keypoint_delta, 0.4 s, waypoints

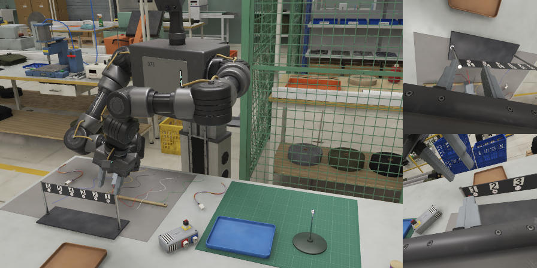R -292 600 1043, -8 29 -95, -99 12 12, 0. L -291 565 968, -29 95 10, -90 -31 31, 44. Base. Camera 1537, -1 38 92, 100 3 0

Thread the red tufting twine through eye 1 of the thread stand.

R500500500505500500496501501 L500500500 B500500500
